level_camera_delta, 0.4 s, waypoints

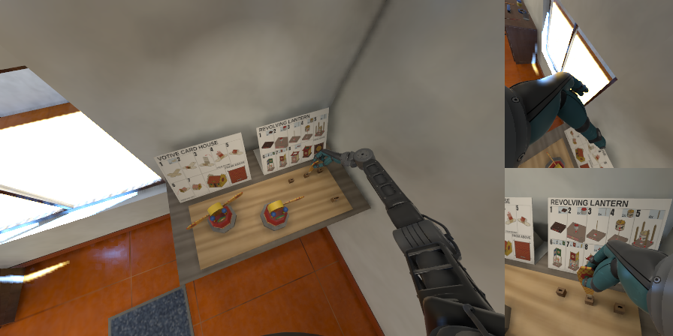R 321 764 407, -53 82 -19, -33 1 94, 0, tips 15 39 124, 24 53 126, 6 54 125, -10 41 58. L -378 147 129, 23 54 81, 95 -31 -6, 96, tips 15 12 123, 21 -106 124, 4 -106 125, -13 -107 122. Base. Head -9 63. Camera 927, 0 89 45, 100 0 0

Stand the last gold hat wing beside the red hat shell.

R454448465511494479500t501511496i499495498m499494497r500500499 L500500500 B500500500 E500500
